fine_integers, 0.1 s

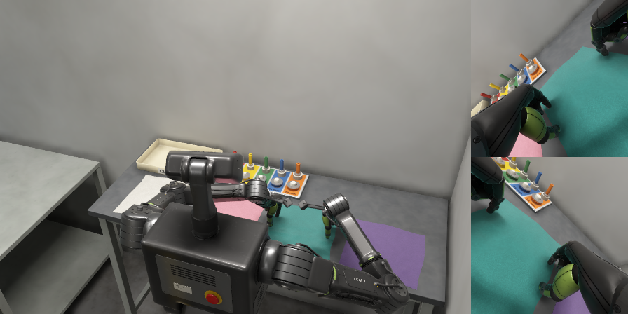R 477 -235 33, -2 0 -100, 99 15 -2, 25, tips 15 19 124, 15 74 126, 6 44 74, -10 41 66, -21 39 60. L 470 -41 34, -2 0 -100, -99 13 2, 24, tips 15 -19 124, 15 -74 126, 6 -43 74, -10 -40 66, -22 -39 60. Base. Camera -715 -404 1172, 76 32 -57, 36 -93 -5
47652,-23493,3274,-20372,-23681,194,2525,1494,1883,12391,1497,7444,12553,624,4372,7431,-1007,4060,6640,-2122,3927,5977,47006,-4092,3363,20688,-23475,-149,2425,1479,-1941,12431,1480,-7412,12572,637,-4320,7412,-988,-4031,6593,-2170,-3917,5961,0,0,0

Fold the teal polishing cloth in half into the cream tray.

47846,-23531,2414,-20044,-23939,200,2526,1506,1864,12393,1535,7450,12496,616,4394,7450,-1010,4066,6656,-2091,3921,6020,46859,-4104,2586,20932,-23242,-181,2400,1462,-1946,12473,1459,-7431,12572,634,-4321,7424,-990,-4032,6601,-2153,-3919,5971,-5,-20,-1
